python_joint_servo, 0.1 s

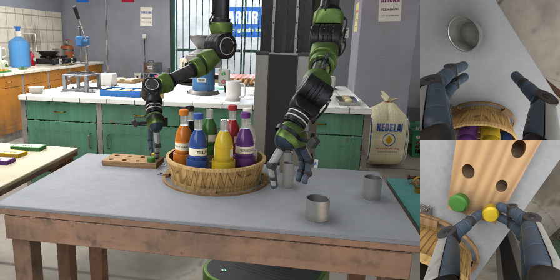R joints 27 -7 76 44 -64 87, 393 -299 798, 0 0 -100, -67 -74 0, 23, tips 0 -21 146, 12 19 148, -12 20 147. L joints 13 17 58 34 -47 123, 597 290 858, 0 0 -100, 89 -45 0, 76, tips 0 47 146, 12 -46 147, -12 -46 147. Torso joints 816. Base. Camera 1627 663 1210, -84 -50 -23, -51 86 1
right.servo_j([0.464, -0.128, 1.327, 0.766, -1.115, 1.526])
right.gripper.move(0.023)
right.move_thumb(0.000, -0.021, 0.146)
right.move_index(0.012, 0.019, 0.148)
right.move_middle(-0.012, 0.020, 0.147)
left.servo_j([0.219, 0.290, 1.011, 0.591, -0.817, 2.153])
left.gripper.move(0.076)
left.move_thumb(0.000, 0.047, 0.146)
left.move_index(0.012, -0.046, 0.147)
left.move_middle(-0.012, -0.046, 0.147)
torso.move(0.816)
base.move(0.000, 0.000, 0.000)

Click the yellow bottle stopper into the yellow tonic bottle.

right.servo_j([0.464, -0.127, 1.324, 0.766, -1.114, 1.525])
right.gripper.move(0.005)
right.move_thumb(0.000, 0.007, 0.132)
right.move_index(0.012, -0.002, 0.138)
right.move_middle(-0.012, -0.002, 0.138)
left.move_index(0.012, -0.046, 0.146)
left.move_middle(-0.012, -0.047, 0.147)
